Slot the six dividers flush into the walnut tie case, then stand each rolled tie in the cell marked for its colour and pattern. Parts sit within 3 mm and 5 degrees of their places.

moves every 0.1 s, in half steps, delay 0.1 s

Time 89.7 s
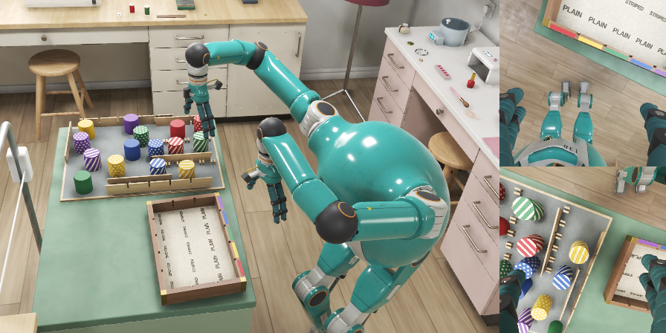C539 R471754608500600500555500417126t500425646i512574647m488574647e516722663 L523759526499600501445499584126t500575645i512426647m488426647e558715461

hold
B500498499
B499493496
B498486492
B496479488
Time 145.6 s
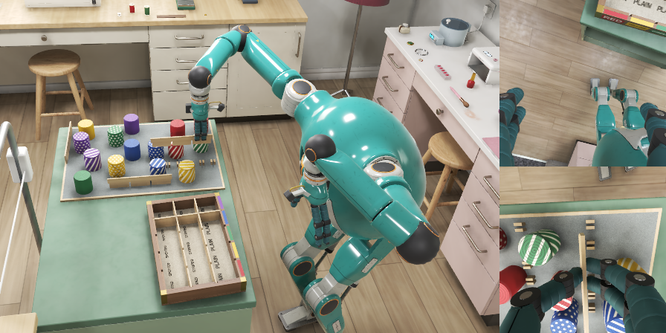C539 R471782631499600504519504402000t500494644i512508646m488508646e503722696 L550752501499600501457499590126t500575645i512426647m488426647e603720453

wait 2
B500500501
B500497507
B500491519
B501483534
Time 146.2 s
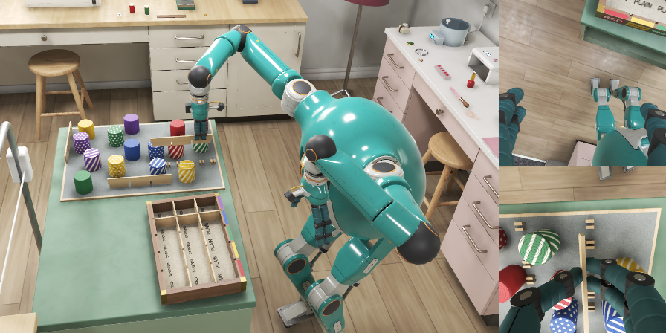C539 R470782629499600504520504402000t500494644i512508646m488508646e500722695 L551753500499600501455499589126t500575645i512426647m488426647e605720454

B502477547
B502473558
B502469566
B503467571
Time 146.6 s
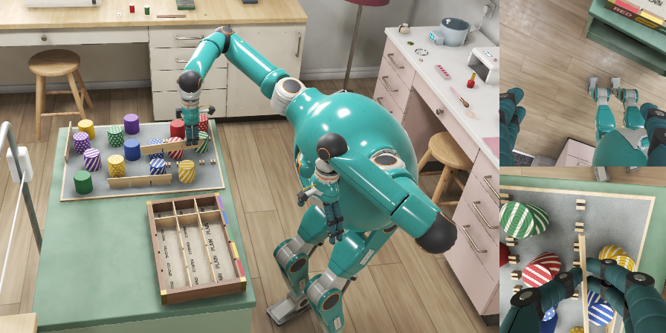C539 R460783619499600504534504406000t500494644i512508646m488508646e478722686 L560752503499600501442499582126t500575645i512426647m488426647e622720467

B503466572
B503466572
B503468568
B503471562
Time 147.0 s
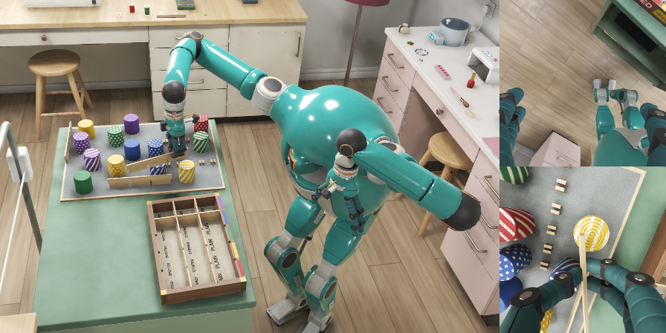C539 R450783601498600503554504416000t500494644i512508646m488508646e453722671 L572752510499600500426499567126t500575645i512426647m488426647e640720488

B502475552
B501481541
B500487528
B500494514
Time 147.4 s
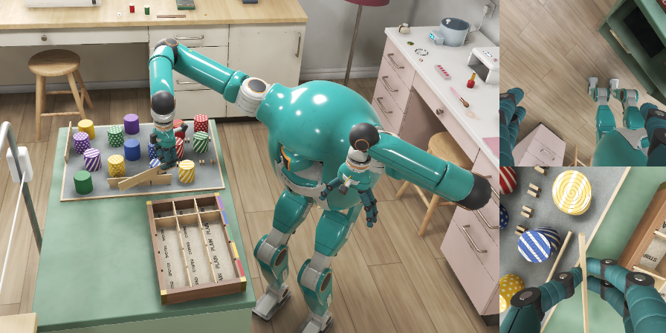C539 R445783588498600503565504424000t500494644i512508646m488508646e439722659 L579752515499600500417499556126t500575645i512426647m488426647e649720501

hold
hold
hold
Rt500526484i500477488m500478488
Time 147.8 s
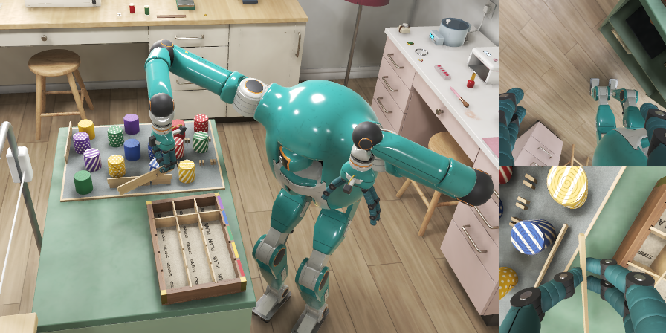C539 R445783586498600503566504425000t500494644i512508646m488508646e439722659 L580752516499600500416499555126t500575645i512426647m488426647e649720502

hold
hold
R503500489500490500500
R507500478500480500500
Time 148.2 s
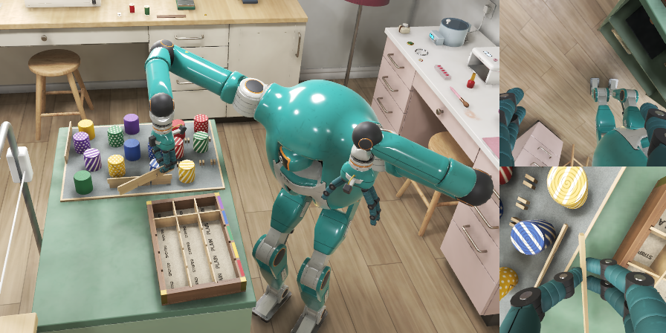C539 R445783586498600503567504426000t500494644i512508646m488508646e439722658 L580752516499600500416499555126t500575645i512426647m488426647e649720502

R506500468500472500500
R509500462499466499500
R509500459499464499500
R509500459499462499500
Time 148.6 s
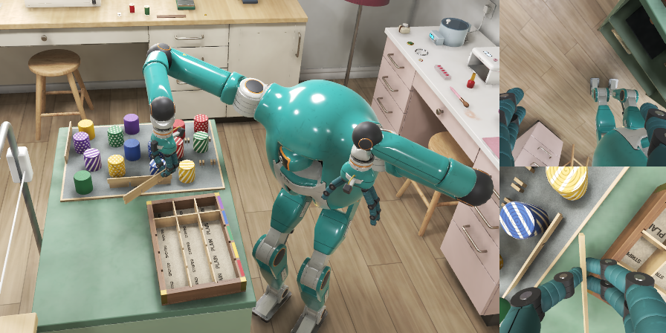C539 R446783579498600502582503443000t500494644i512508646m488508646e436723650 L580752516499600500416499555126t500575645i512426647m488426647e649720502

R510500458499462499500
R510500458497462500500
R510500458499462501500
R509500459500464500500
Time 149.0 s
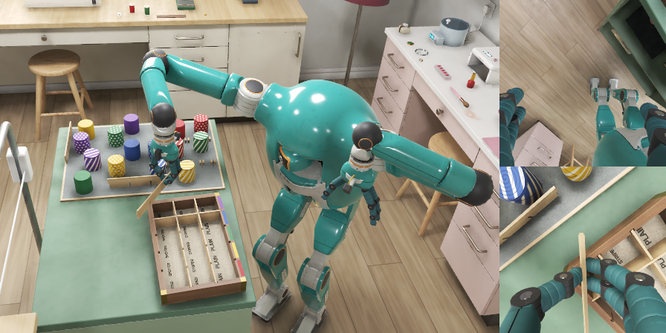C539 R448783570498600500595502468000t500494644i512508646m488508646e434725641 L580752516499600500416499555126t500575645i512426647m488426647e649720502

R509500459499464499500
R509500459499462499500
R509500459499462499500e500500456
R510500458500462500500e502496458
